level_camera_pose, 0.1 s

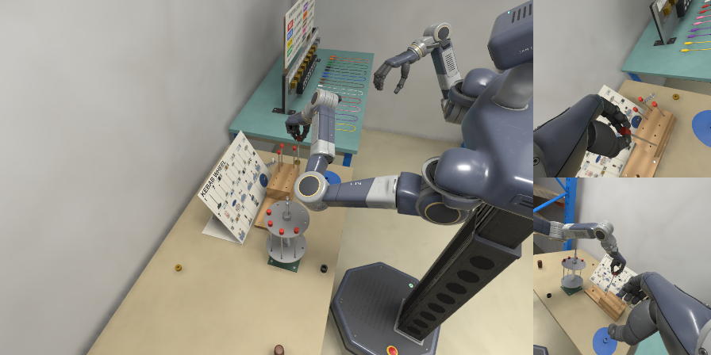R 431 519 971, -23 91 -35, -96 -26 -4, 50, tips 15 14 124, 21 80 125, 4 79 126, -12 80 122, -28 82 109. L 103 670 890, 0 100 0, 63 0 -78, 7, tips 15 -35 124, 24 -57 126, 6 -58 125, -10 -42 56, -22 -42 51. Base. Camera 1753, -3 71 71, 100 4 0
R608630493477591465404474496050t500500500i500500500m500500500r500500500l500500500 L526668473500600500563500422007t500500500i500500500m500500500r500500500l500500500 B500500500

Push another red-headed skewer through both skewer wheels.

R607630493477591465403474496050i500499501 L525668473500600499563499422000t502484494i498509497m500507497l501501501 B510494536
